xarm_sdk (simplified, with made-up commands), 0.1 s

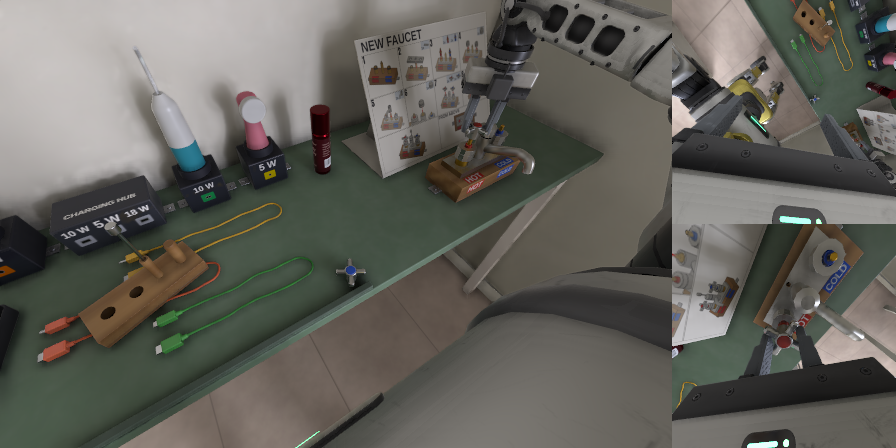R 410 -560 151, 0 0 -100, -70 -71 0, 33. L 260 70 528, 0 0 -100, 68 -73 0, 110. Base. Head -30 50. Camera 106 -39 465, 55 -32 -77, -51 -86 0
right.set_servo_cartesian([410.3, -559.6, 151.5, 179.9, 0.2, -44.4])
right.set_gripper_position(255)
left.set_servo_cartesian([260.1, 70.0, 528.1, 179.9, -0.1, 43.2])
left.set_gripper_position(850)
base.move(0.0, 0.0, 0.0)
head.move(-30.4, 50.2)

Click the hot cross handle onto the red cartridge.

right.set_servo_cartesian([410.2, -559.6, 140.5, 180.0, 0.2, -44.4])
right.set_gripper_position(179)
left.set_servo_cartesian([260.1, 69.9, 528.0, 179.9, -0.1, 43.2])
